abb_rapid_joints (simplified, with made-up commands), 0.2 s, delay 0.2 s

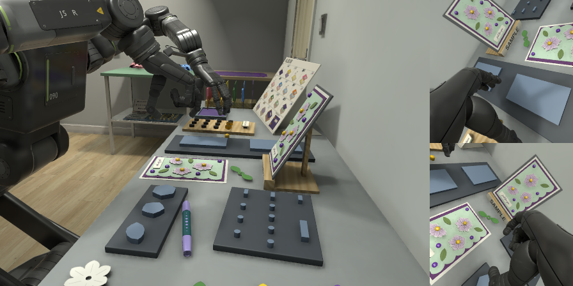R joints 119 59 -92 120 83 -68 39, 480 -180 163, 0 0 -100, 90 44 0, 40, tips 15 9 115, 15 85 117, 7 43 74, -10 40 66, -21 40 59. L joints 135 47 -124 115 88 -42 35, 503 137 113, 0 0 -100, -82 57 0, 96, tips 15 12 123, 21 -105 124, 4 -107 125, -12 -107 122, -28 -105 102. Torso joints 181. Base. Camera 644 -815 325, -11 94 -32, 99 13 3
T_ROB_R: MoveAbsJ [118.8,59.2,-92.0,120.2,83.4,-67.6,38.9], v10, fine, tool0;
T_ROB_R: g_MoveTo 39.6;
T_ROB_R: Set_thumb [14.7,9.2,115.3];
T_ROB_R: Set_index [14.8,84.6,116.9];
T_ROB_R: Set_middle [6.6,43.0,74.0];
T_ROB_R: Set_ring [-9.8,40.1,66.1];
T_ROB_R: Set_little [-21.1,39.6,59.3];
T_ROB_L: MoveAbsJ [135.4,47.0,-124.2,115.4,88.0,-41.8,35.5], v10, fine, tool0;
T_ROB_L: g_MoveTo 96.0;
T_ROB_L: Set_thumb [15.2,12.3,122.9];
T_ROB_L: Set_index [21.4,-105.4,124.4];
T_ROB_L: Set_middle [3.5,-106.6,125.2];
T_ROB_L: Set_ring [-12.4,-107.0,121.7];
T_ROB_L: Set_little [-28.0,-104.5,102.1];
Set_torso [181.4];
Set_base [0.0,0.0,0.0];

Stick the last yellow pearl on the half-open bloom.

Stop;
